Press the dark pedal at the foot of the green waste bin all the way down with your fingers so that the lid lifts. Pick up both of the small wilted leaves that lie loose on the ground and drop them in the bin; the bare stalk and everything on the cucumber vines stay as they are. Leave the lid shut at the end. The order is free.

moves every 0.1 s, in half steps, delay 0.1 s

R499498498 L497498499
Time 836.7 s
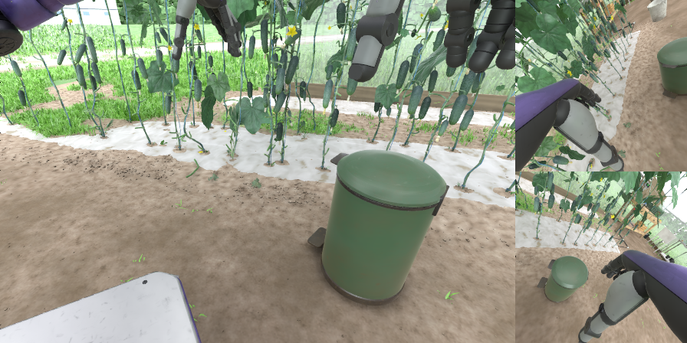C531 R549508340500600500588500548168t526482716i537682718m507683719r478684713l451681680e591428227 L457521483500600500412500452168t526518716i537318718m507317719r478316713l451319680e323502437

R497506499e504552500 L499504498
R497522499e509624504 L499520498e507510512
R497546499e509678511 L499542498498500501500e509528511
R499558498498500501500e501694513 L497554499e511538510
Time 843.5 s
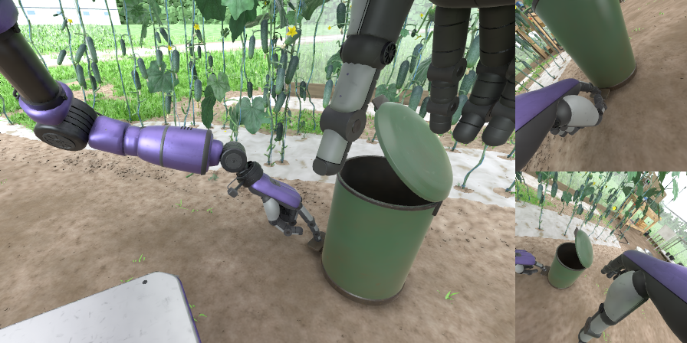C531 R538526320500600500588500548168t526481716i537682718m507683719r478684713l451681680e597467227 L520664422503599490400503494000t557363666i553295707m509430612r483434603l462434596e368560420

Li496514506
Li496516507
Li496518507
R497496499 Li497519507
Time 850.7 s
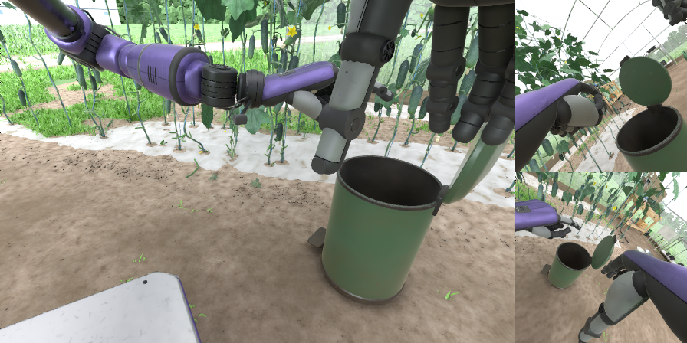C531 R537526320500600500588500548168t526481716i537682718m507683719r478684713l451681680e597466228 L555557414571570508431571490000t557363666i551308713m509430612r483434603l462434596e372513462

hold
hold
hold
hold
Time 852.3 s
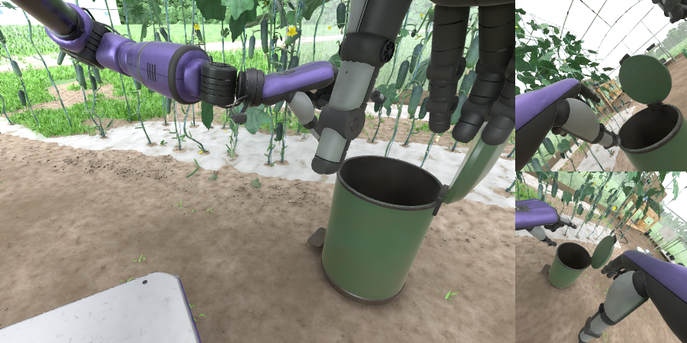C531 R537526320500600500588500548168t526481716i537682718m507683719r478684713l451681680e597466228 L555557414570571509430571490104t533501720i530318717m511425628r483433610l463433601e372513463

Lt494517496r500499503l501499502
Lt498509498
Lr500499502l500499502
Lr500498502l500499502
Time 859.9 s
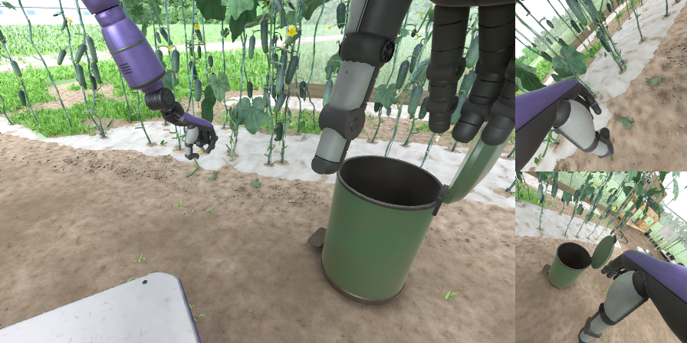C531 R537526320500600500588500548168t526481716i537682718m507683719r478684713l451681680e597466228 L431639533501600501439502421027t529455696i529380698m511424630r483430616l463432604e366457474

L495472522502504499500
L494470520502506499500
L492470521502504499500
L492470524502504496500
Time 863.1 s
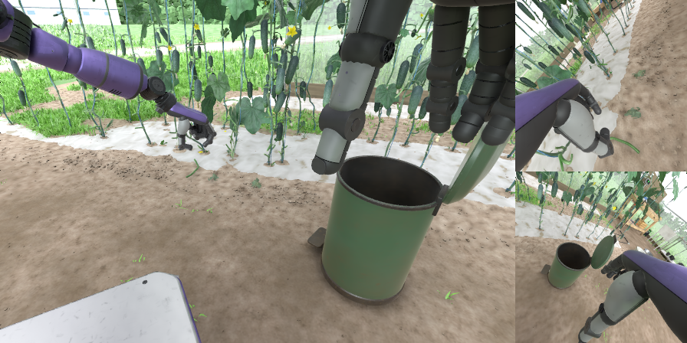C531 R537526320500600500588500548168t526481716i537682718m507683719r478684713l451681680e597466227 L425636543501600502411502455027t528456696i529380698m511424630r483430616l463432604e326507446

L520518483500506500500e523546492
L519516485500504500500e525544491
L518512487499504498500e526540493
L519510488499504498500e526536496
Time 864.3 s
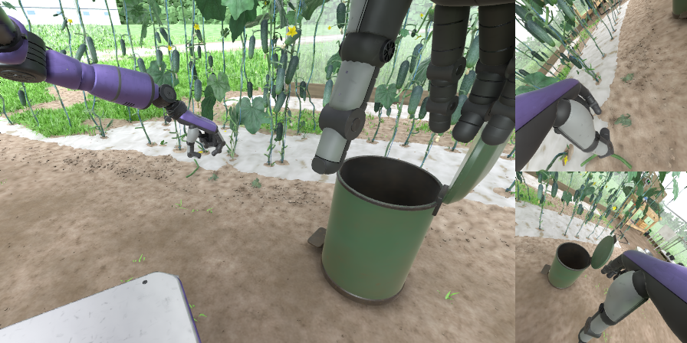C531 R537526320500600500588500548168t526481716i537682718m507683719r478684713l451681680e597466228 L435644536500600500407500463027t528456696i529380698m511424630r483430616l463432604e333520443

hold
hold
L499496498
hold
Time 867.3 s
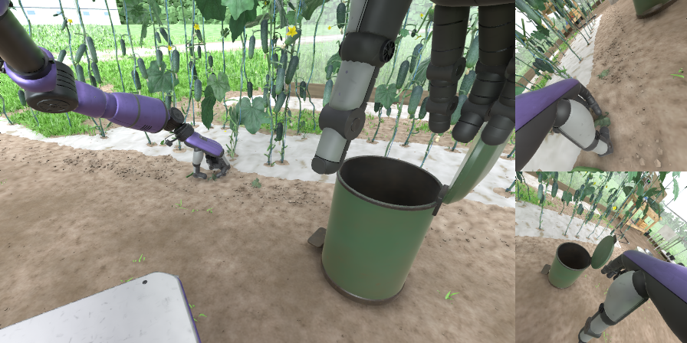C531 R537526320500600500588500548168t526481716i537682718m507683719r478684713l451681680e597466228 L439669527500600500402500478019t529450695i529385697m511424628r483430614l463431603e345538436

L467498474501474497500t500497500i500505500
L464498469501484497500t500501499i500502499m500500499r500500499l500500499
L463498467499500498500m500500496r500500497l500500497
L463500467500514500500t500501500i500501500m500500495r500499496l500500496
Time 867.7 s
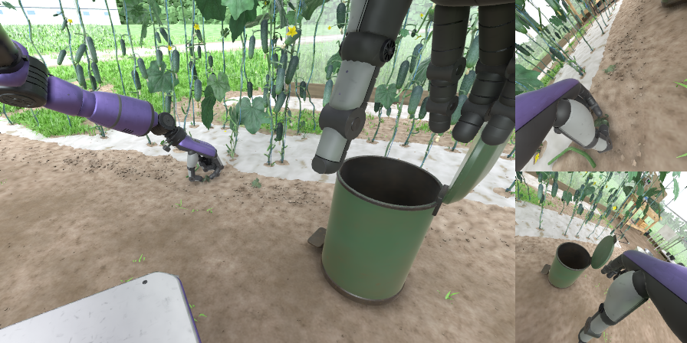C531 R537526320500600500588500548168t526481716i537682718m507683719r478684713l451681680e597466228 L432668521501600501408501461014t529446695i530388698m511424629r483430615l463431603e331534431

L465502470498526501500i500501500m500500496r500499496
L468502475496534500500t500499500m500500497l501499498
L473502484496536500500i500501500r500500498
L478500488497536502500
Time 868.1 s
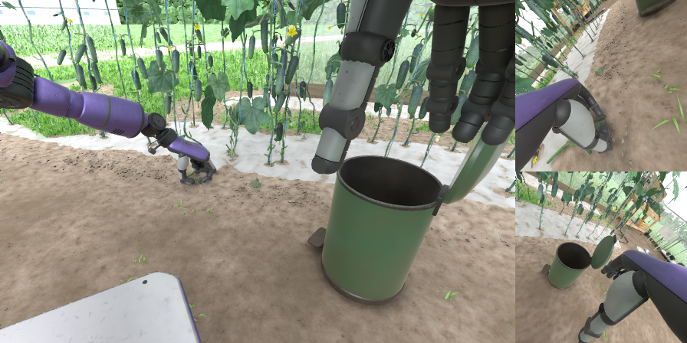C531 R537526320500600500588500548168t526481716i537682718m507683719r478684713l451681680e597466228 L426668515501600502402502478014t529447695i530389697m511424624r483429610l462431600e329535429

L480500491497534502500
L482498495497532502500t500499500
L488498496497520502500i500501500
hold
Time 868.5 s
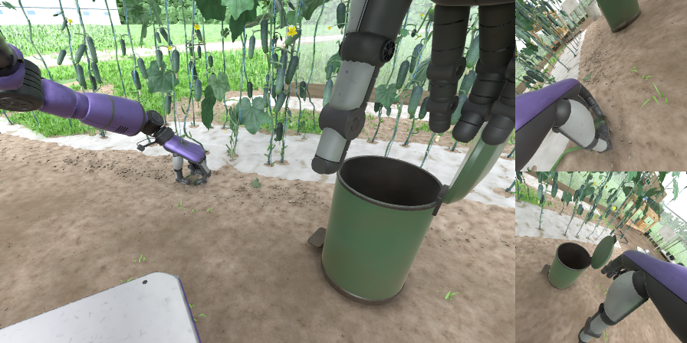C531 R537526320500600500588500548168t526481716i537682718m507683719r478684713l451681680e597466228 L421668513502600502400502507013t529446695i530390698m511424623r483429610l463430599e335536431

hold
Lt500499500
L499498498
L487500494
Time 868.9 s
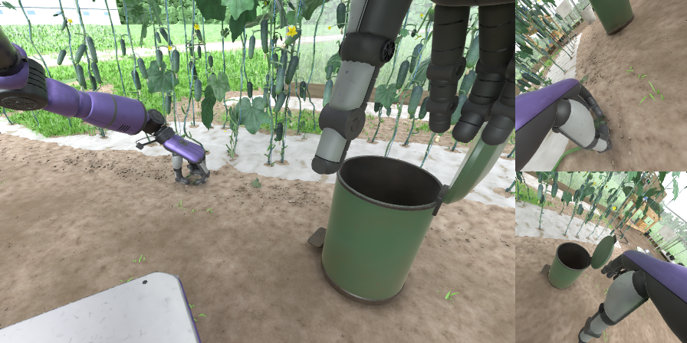C531 R537526320500600500588500548168t526481716i537682718m507683719r478684713l451681680e597466228 L421668513501600500400501507012t529445695i530390698m511424623r483429610l463430599e335536432

L476502489i500501500
L471504488e493498497
L468504487
L466506488
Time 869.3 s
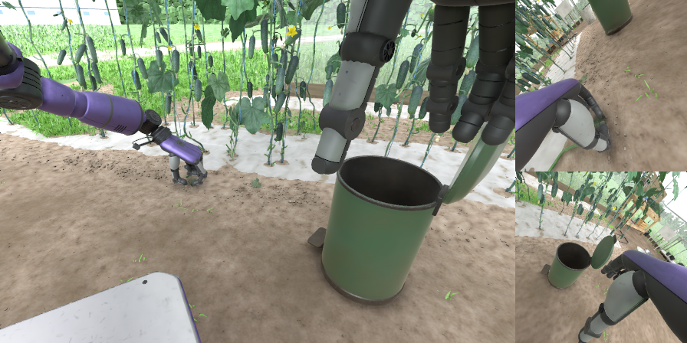C531 R537526320500600500588500548168t526481716i537682718m507683719r478684713l451681680e597466227 L416668511501600501400501507012t529445695i530390698m511424623r483429610l463430599e331534430

L468506487
L470504486
L468502487
L468502487
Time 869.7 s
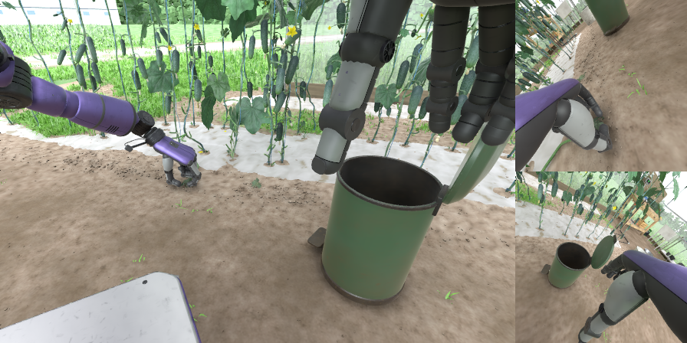C531 R537526320500600500588500548168t526481716i537682718m507683719r478684713l451681680e597466227 L410669509502600501400501507012t529445695i530390698m511424623r483429610l463430599e327534427

L471502488
L481502493t500502502i499498502m500500501r500500501l500501501
Lt499511506i498492505m500500504r500500504l500501503
Lt499510507i498489506l501501504
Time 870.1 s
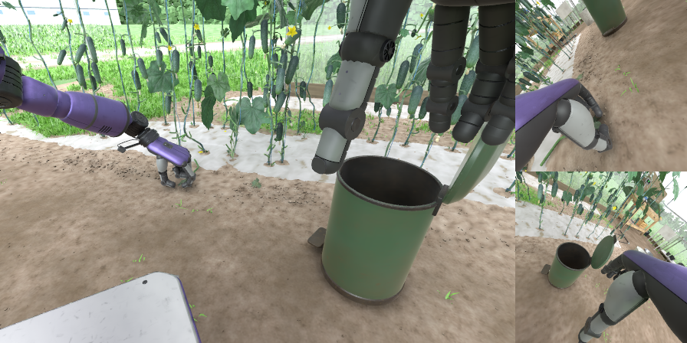C531 R537526320500600500588500548168t526481716i537682718m507683719r478684713l451681680e597466228 L405669507502600501400502507014t529446697i530389698m511424624r483429610l462431600e324533426

L497504499t499508504i498488506m499500504r500500504l501500503
Lt497501503i499491504m499500504r500501503l500500502
Lt496501500i498492503l500500501
Lt496507499i498492503
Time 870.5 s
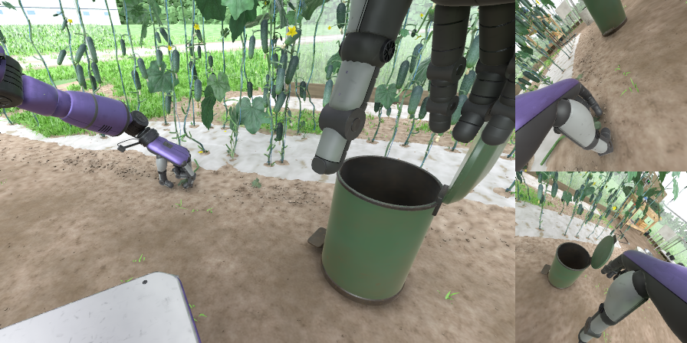C531 R537526320500600500588500548168t526481716i537682718m507683719r478684713l451681680e597466227 L405668507501600500400501507024t528453702i528381703m511424629r483430615l462432604e324533426

Lt495513501i498492503
Lt500510500i498491503
Lt500503501
L501506502t501501500i498491503
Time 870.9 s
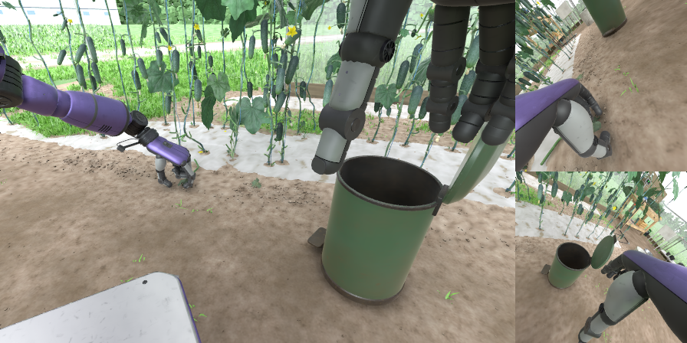C531 R537526320500600500588500548168t526481716i537682718m507683719r478684713l451681680e597466227 L405668507501600500400501507034t524463702i528380704m511424630r483430616l463432604e324533426

L503504505t502502501i498490503
L504504510t502498499
L503506512
L502510511t501497500i498493502
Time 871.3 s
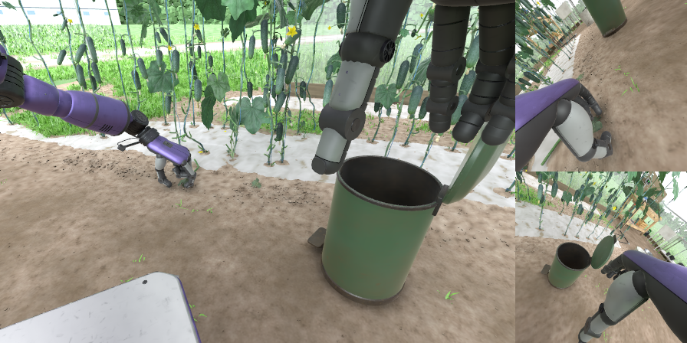C531 R537526320500600500588500548168t526481716i537682718m507683719r478684713l451681680e597466227 L405668508502600500400502508035t527461702i527376705m510424630r483430616l463432604e326533427

L503514508t500499501
L502514506
Lt499499501i498494502
Lt498498501
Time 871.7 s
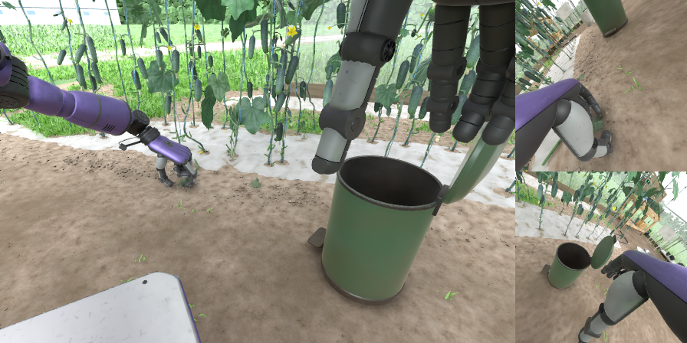C531 R537526320500600500588500548168t526481716i537682718m507683719r478684713l451681680e597466227 L406668509502600500400502508034t529460702i527376705m510424630r483430616l463432604e327534428

Li498495502
Lt499497499i500503495
Lt500494493i501506493
Li502507494
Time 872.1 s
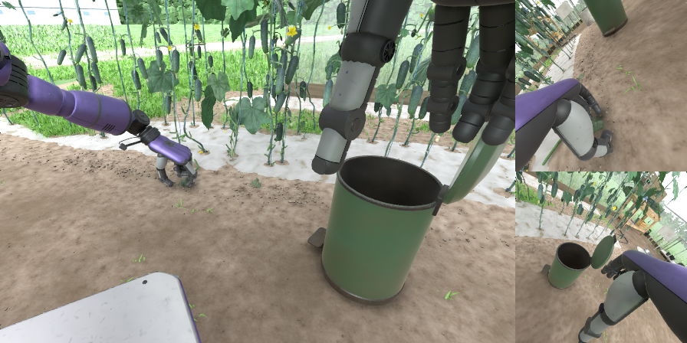C531 R537526320500600500588500548168t526481716i537682718m507683719r478684713l451681680e597466227 L405669510501600500400501508032t529459701i528377702m510424630r483430616l463432604e327534428

Li501506498
Li500505500
L497500499500500500500t500499500i500505500
Lt501498501i501506500
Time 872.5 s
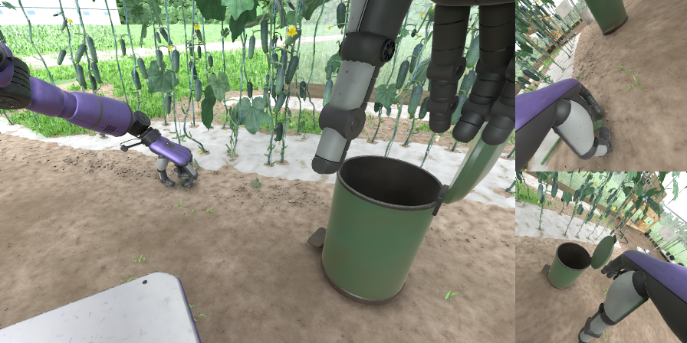C531 R537526320500600500588500548168t526481716i537682718m507683719r478684713l451681680e597466228 L406670510501600500400501507025t528454695i529383698m510424630r483430616l463432604e328534428

Lt501497501
Lt501497500i501506500
Lt500495500i500506500
Lt500494500i500506500
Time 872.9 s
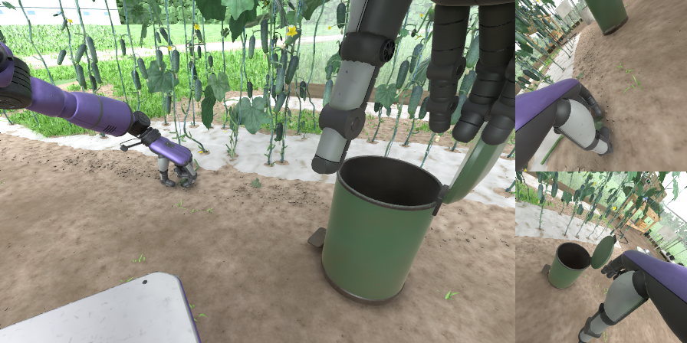C531 R537526320500600500588500548168t526481716i537682718m507683719r478684713l451681680e597466228 L406670510501600500400501507019t529451696i530388698m510424630r483430616l463432604e328534428

Li500506500
Lt500496499i501506499m500499500
Li501506499
Lt500497500i501506500
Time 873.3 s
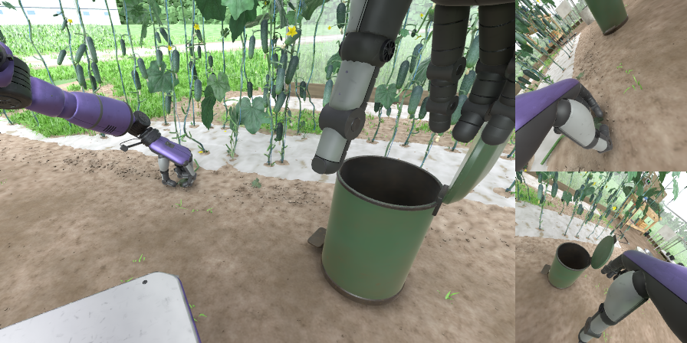C531 R537526320500600500588500548168t526481716i537682718m507683719r478684713l451681680e597466228 L406670510501600500400501507010t529445695i531394698m511424629r483430616l463432604e328534428

Lt500497500i500505500
Lt500497500i500505500
Lt500496500i500506500
Lt500496500
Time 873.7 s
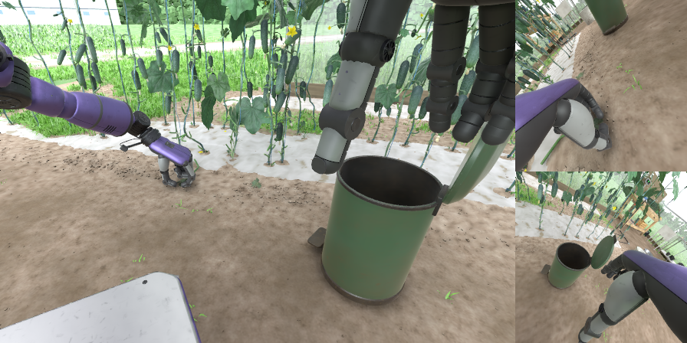C531 R537526320500600500588500548168t526481716i537682718m507683719r478684713l451681680e597466227 L406670510501600500400501507004t529441695i531398699m511424629r483430616l463432604e328534428

Lt500496500i501506499
Lt500496500i501506499
Lt500496500i501506500
Lt500496500i500505500
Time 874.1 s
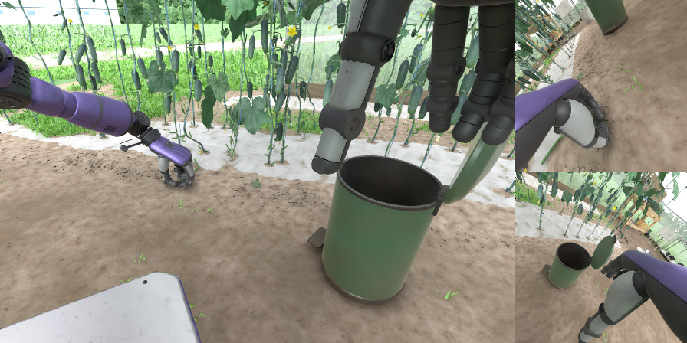C531 R537526320500600500588500548168t526481716i537682718m507683719r478684713l451681680e597466227 L406670510501600500400501507000t529436696i532404698m511424629r483430616l463432604e328534428

Lt500496500
Lt500496500
Lt500496500
Lt500495500
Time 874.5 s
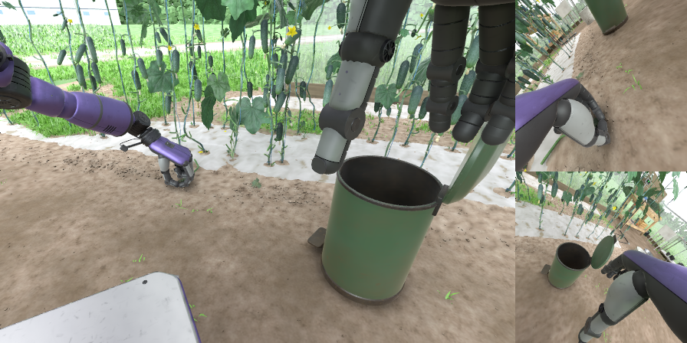C531 R537526320500600500588500548168t526481716i537682718m507683719r478684713l451681680e597466227 L406670510501600500400501507000t530432696i532407698m511424629r483430616l463432604e328534428

Lt500498499i500503499m500500499r500499499l501500499
Lt500497498i501505498m500500495r500500495l501499495
Lm500501494
L500496500m500500494r499500495l501499496
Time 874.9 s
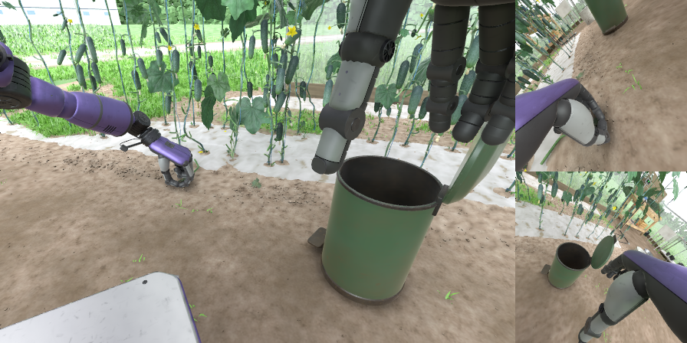C531 R537526320500600500588500548168t526481716i537682718m507683719r478684713l451681680e597466227 L406670510501600500400501507000t530430696i532408698m511424626r483430612l463431601e328534428

L500492500m500500494r499500495l501499496
L500486500m500500495r500499495l501499496
L500480500m500500495r500499495l500499496
L500476500m500500495r500499495l500499496
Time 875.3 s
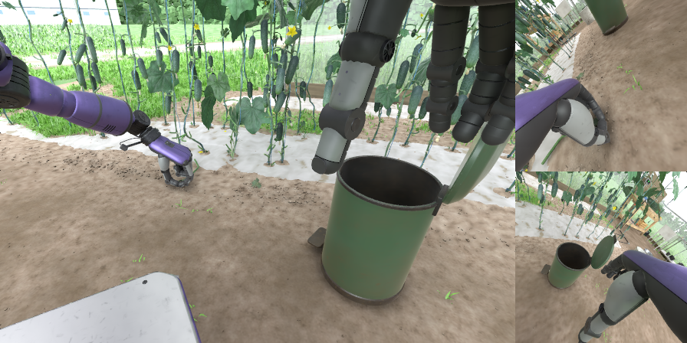C531 R537526320500600500588500548168t526481716i537682718m507683719r478684713l451681680e597466228 L406668510501600500400501507000t530430696i532408698m511424618r483430606l463429595e326533428

L500470500m500499496r499499496l500499497
L497464499t500498499i500502499m500498497r499498498e489478512
L500454500m500499501r500498500l501500501e485472514
L499450498t500499499m500500503r500499502l501501502e487472513
